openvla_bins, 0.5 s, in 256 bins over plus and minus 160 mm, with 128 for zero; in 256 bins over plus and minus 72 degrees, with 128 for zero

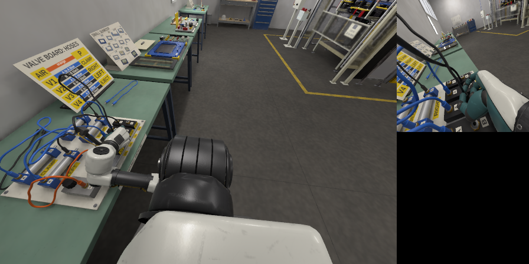R -398 7 630, -69 -4 72, 60 -60 54, 0, tips 19 42 104, 20 59 106, 6 45 62, -10 43 56, -22 42 51. Base. Head -85 49. Camera 577, 4 -65 -76

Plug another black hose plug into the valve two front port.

127 123 123 128 128 128 1 126 113 135 126 139 134 128 127 133 128 127 132 128 128 129 128 128 128 128 128
